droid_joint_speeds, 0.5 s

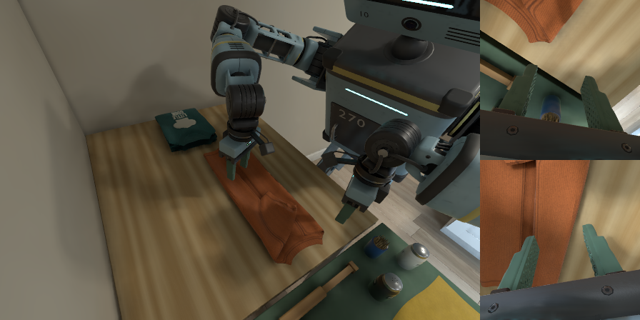R joints 140 31 -112 99 -75 77 -41, 521 -147 101, -1 -1 -100, 97 24 -1, 50. L joints 125 36 -89 123 95 -90 12, 403 115 105, 0 -1 -100, -97 -24 0, 50. Torso joints 355. Base. Camera 824 160 536, -52 -52 -68, -75 65 8

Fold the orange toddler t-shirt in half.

[-0.09, -0.38, 0.06, -0.37, 0.05, 0.02, -0.47, 0.54, -0.03, 0.00, -0.01, -0.03, -0.05, 0.05, 0.47, 0.54, 0.000, 0.000, 0.000, 0.000]
